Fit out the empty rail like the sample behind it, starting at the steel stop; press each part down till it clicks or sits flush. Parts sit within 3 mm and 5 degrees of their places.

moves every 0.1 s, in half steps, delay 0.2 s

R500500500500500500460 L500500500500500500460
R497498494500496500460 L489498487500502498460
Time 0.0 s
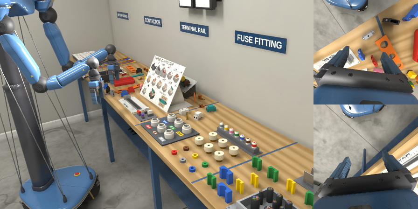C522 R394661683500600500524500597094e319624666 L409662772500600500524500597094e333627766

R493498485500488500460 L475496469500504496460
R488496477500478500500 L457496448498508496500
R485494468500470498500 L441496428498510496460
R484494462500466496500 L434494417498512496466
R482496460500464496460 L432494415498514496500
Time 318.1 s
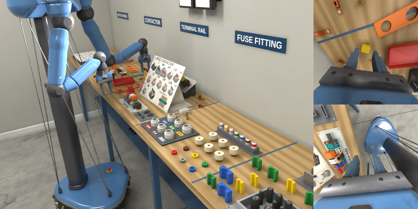C522 R407656696506600506410508458039e348625643 L465667840501600502400501509041e402624790

hold
hold
hold
hold
hold
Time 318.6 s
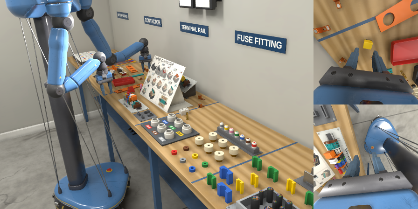C522 R407656696506600506410508458039e348625643 L465667841501600503400501509041e403623791

hold
hold
L500498500
L500498502
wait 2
L498504500500502500500
L494520495498502502500
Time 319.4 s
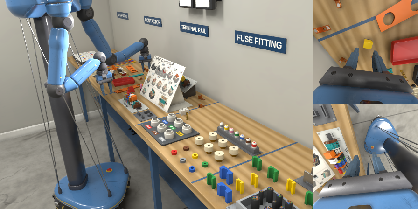C522 R407656696506600506410508458039e348625643 L465667841501600503400501509041e403623791

L493540493496502502500
L492548495496502502500
L492548495
L496544498
L500536500
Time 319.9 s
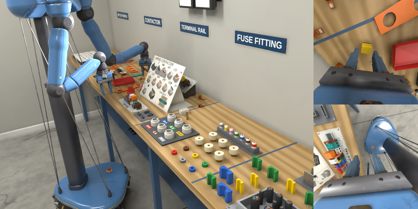C522 R407656696506600506410508458039e348625643 L464677840500600500401500511041e402624790

L500518500
hold
hold
L500500500500500500460
hold
hold
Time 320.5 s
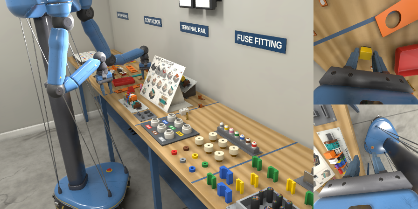C522 R407656696506600506410508458039e348625643 L463682840500600500401500511041e401624790

hold
L500496500
L500476500
L500454498
L498430496
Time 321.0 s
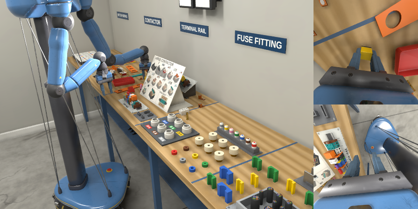C522 R407656696506600506410508458039e348625643 L463682840500600500401500511031e401624790

L495414487
L490424461500500496500
L483446430503500494500
L479470409505498492500
L478486399503496492500
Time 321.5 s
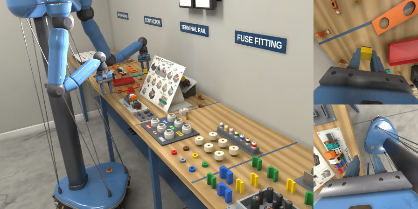C522 R408656696506600505410507458039e348625643 L461661832503600502401503511031e398626785

L478494397500496496500
L480498398498496496500
L482500398496494496500
L482500396496492498500
L482500396496490500500
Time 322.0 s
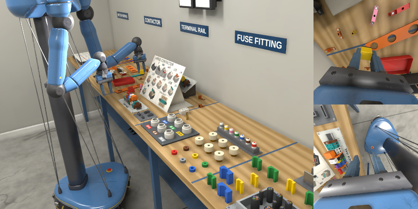C522 R407656696506600506410508458039e348625643 L456659804508600504401508506031e383629772

L484500396494490499500
L486502394494490497500
L488502394494488499500
L488502394494486501500
L490502395492486501500
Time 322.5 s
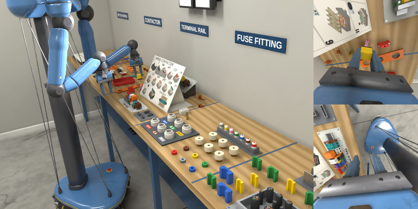C522 R407656696506600506410508458039e348625643 L452659778509600502400509497031e372630770

L492502395492484499500
L494502393494484499500
L494500393494484501500
L494498393494482503500
L496498393494482503500
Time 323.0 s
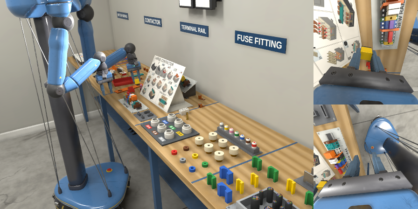C522 R407656696506600505410508458039e348625643 L450659749509600498402509482031e374630771

L498496393494482501500
L498494393494482501500
L498498395494484503500
L497518407497486506500
L497538425503488508500
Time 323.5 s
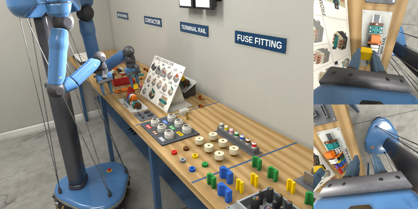C522 R407656696506600505410508458039e348625643 L449658717507600495407505464031e385629764

L498548460505492509500
L499546488505498509500
L498528500503500506500
hold
hold
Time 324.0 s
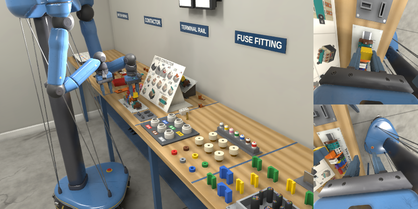C522 R407656696506600506410508458039e348625643 L449668707500600500409500459031e390628759

hold
hold
hold
hold
L500500500502500500500
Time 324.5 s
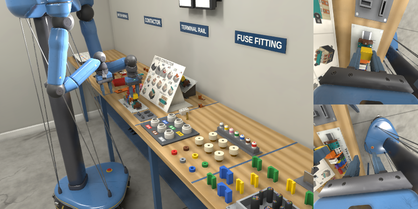C522 R407656696506600506410508458039e348625643 L448668707500600500409500459031e390628759

L500500502504500500500
L502500502506500503500
L502500502506498503500
L502502502506498503500
L502506500
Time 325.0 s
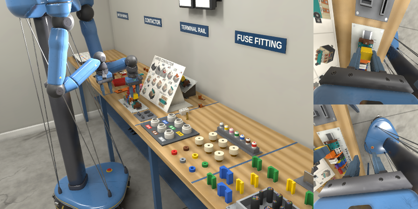C522 R407656696506600506410508458039e348625643 L449669708499600503409500458031e391628757

L502508500
L500510502
L498512502
L500510500
L500510498
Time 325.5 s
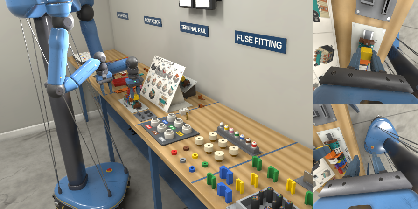C522 R407656696506600506410508458039e348625643 L449672708498600505409500458031e391628757

L500510500
L500512498
L500514498500500500500
L500498500
hold
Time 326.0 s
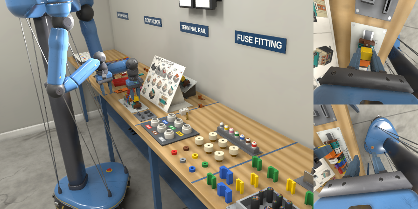C522 R407656696506600505410508458039e348625643 L449673708498600505409500458031e391628757

hold
hold
hold
hold
L502504498
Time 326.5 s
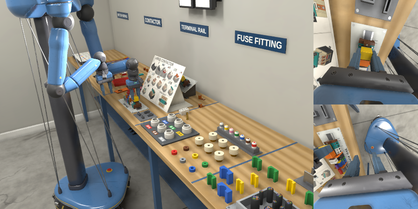C522 R407656696506600506410508458039e348625643 L449673708498600505409500458031e391628757

L502510498
L502518498
L502524498
L504528498
L504526498
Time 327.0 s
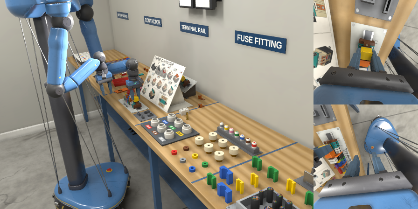C522 R407656696506600505410508458039e348625643 L449674708498600505409500458031e392627757

L504514498
L504500498
L504496496
hold
L504496496498500498500
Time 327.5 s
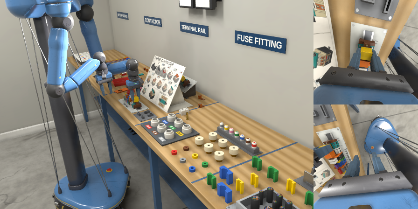C522 R408657696506600506410508458039e348625643 L449674708497600506409500458031e391628757

hold
L500500500500500500500
hold
hold
hold
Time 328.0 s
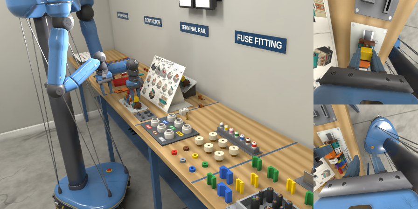C522 R407656696506600506410508458039e348625643 L449674708497600506409500458031e392628757

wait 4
R500500500500500500540 L500500500500500500510
R500500500500500500540
R500500500500500500540
R500500500500500500540
R500500500500500500540
hold
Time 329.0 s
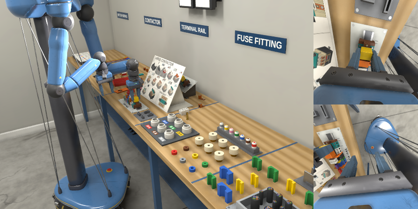C522 R407657696506600506410508458069e348625643 L449674708497600506409500458041e392628757

hold
hold
hold
L502488498496500498500
L504472496495500493500
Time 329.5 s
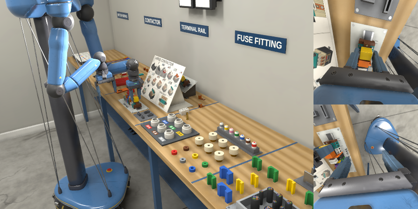C522 R407657696506600506410508458094e348625643 L449674708497600505409500458041e392628757

L494460499493500491500
L475452508491500489540
L458456520491500491540
L445468527495500493540
L447482527496500496540
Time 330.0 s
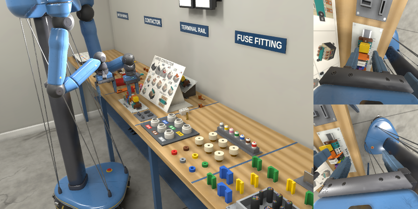C522 R408657696506600506410508458094e348625643 L444663709505600498409504458041e385629762

L460490520498500500540
L479494512500500502535
L494498503
hold
hold
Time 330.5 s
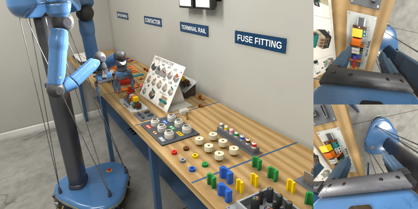C522 R407657696506600506410508458094e348625643 L435660714507600496409505458094e378630769

hold
hold
hold
L500500500
hold
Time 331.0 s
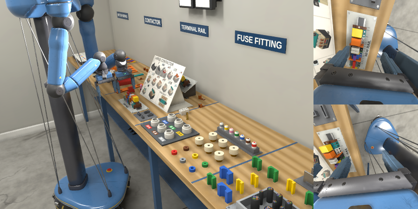C522 R407657696506600506410508458094e348625643 L435660714506600497409504458094e378630768

hold
hold
hold
hold
hold
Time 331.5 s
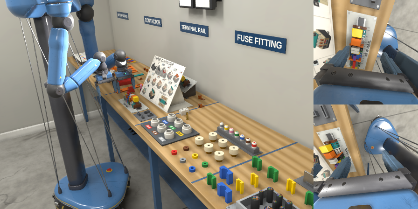C522 R407657696506600506410508458094e348625643 L435660714506600497409504458094e378630768

hold
hold
hold
hold
hold
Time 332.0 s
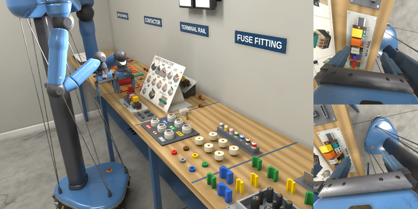C522 R407657696506600506410508458094e348625643 L435660714506600497409504458094e378630768

done
